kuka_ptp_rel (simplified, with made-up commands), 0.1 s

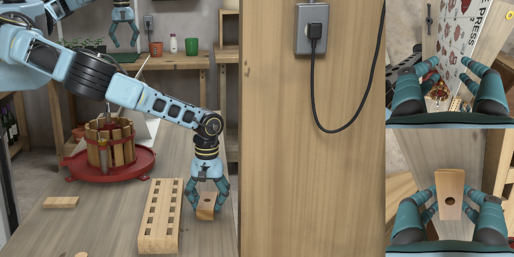R joints 73 48 -104 65 91 -62 -142, 528 -366 25, 0 0 -100, -94 34 0, 37, tips 19 -26 130, 19 27 131, -19 27 131, -19 -26 131. L joints 126 84 -104 123 104 -106 -141, 363 340 351, 0 0 -100, 100 -1 0, 40, tips 18 28 131, 19 -28 131, -19 -28 131, -19 28 131. Torso joints 747. Base. Camera 320 -1388 596, 16 93 -33, 98 -18 -3

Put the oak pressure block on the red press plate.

R: PTP_REL {A1 1.58, A2 2.16, A3 0.15, A4 4.52, A5 -1.19, A6 -1.09, A7 1.99}
R: GRIP(22.4)
L: GRIP(40.2)
